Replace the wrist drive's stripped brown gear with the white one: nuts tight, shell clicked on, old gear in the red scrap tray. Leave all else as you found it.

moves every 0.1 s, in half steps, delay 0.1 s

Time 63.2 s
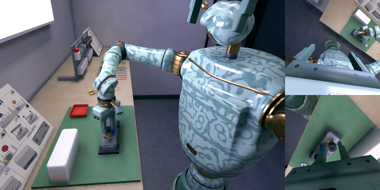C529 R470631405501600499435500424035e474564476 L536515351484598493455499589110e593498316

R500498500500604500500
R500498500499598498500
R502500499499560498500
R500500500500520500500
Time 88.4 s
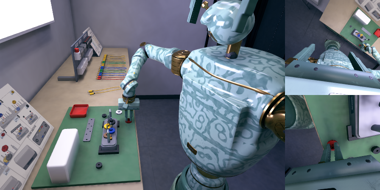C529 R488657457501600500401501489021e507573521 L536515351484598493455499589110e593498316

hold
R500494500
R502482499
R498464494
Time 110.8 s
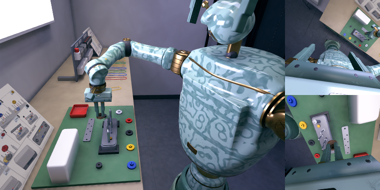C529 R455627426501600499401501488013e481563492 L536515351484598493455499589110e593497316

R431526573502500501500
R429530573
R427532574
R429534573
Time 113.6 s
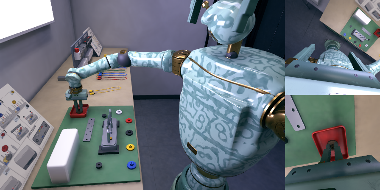C529 R413656475500600500401500489013e480577490 L536515350484598493455499589110e593497316

hold
R500502500500500500500
hold
R502498501
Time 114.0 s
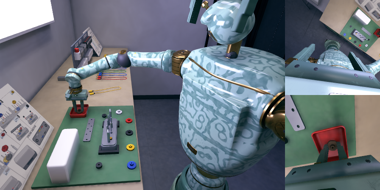C529 R413656475500600500401500489028e480577489 L536515350484598493455499589110e593498316

R502484501
R504468501
R532464502
R565472503
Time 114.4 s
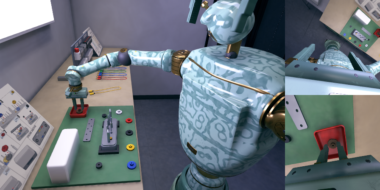C529 R414652475500600500401500489028e480575491 L536515350484598493455499589110e593497316

R586486506500500500500
R595498505500500500500
R599502504
R601504506
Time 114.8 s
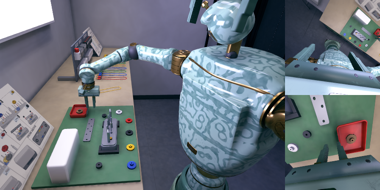C529 R433649476500600500401500489028e492572508 L536515351484598493455499589110e593497316

R601504506500500500500
R601504506
R599504504
R595504505
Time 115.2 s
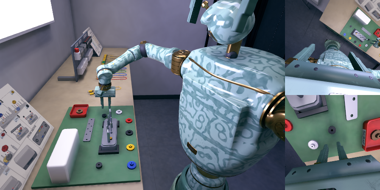C529 R456650477499600500401499489028e506571520 L536515351484598493455499589110e593497316

R580504503
R559504503501500498500
R534502501
hold
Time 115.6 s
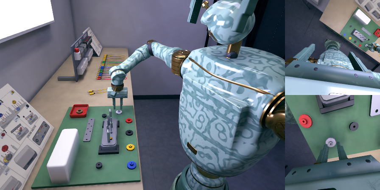C529 R471651477500600500401500489028e517570526 L536515351484598493455499589110e593497316

hold
hold
hold
R504518499
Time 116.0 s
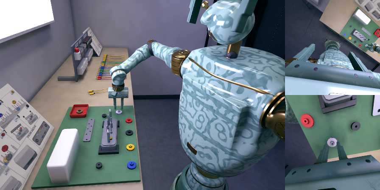C529 R472651477500600500401500489028e517570527 L536515351484598493455499589110e593497316

R506532498
R504526499
R502514499
hold
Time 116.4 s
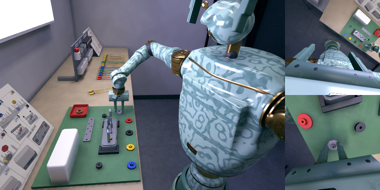C529 R472656477501600500401501489028e516571526 L536515351484598493455499589110e593497316

hold
R500498500500500500480
hold
R502500499
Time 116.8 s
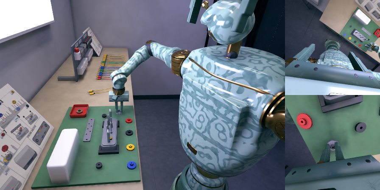C529 R472656477501600500401501489013e516571526 L536515351484598493455499589110e593497316

hold
hold
R500496500
R499488498
R499464490e511504501
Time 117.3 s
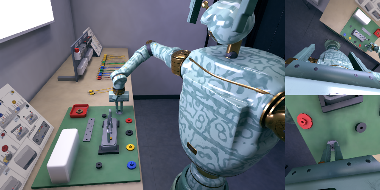C529 R473656477501600500401501489013e516571526 L536515351484598493455499589110e593497316

R500440477
R497426459
R495422443
R495422435
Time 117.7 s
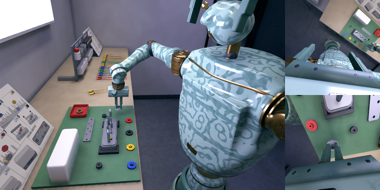C529 R472645472500600500401500489013e516571526 L536515351484598493455499589110e593498316

R496424431
R495438421498500501500
R494456408e426482450
R492478403
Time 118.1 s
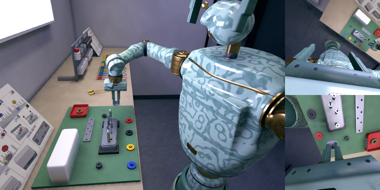C529 R471629457500600500401500489013e505569520 L536515351484598493455499589110e593498316

R491490399
R493498396
R493500396498500499500
R494500400
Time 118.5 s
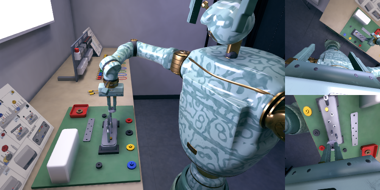C529 R469626435500600501401500489013e488566504 L536515351484598493455499589110e593497316

R494502408
R495510435
R497520466
R499516488
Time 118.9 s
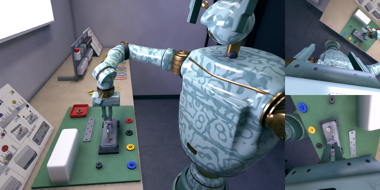C529 R467627416501600501401501489013e478566487 L536515350484598493455499589110e593497316

hold
hold
hold
hold
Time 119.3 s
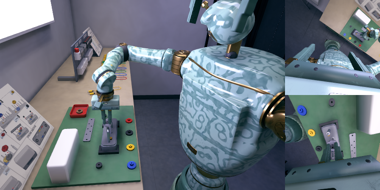C529 R467629414500600500401500489013e477568486 L536515351484598493455499589110e593497316

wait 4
R500500500
R498504501
R498508501
R500508500
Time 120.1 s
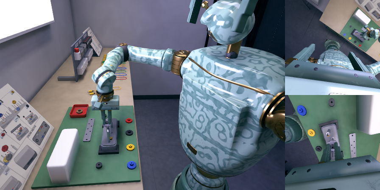C529 R467630414501600500401501489013e477568485 L536515351484598493455499589110e593498316

R500508500
R500510500
R500512500
R502510499
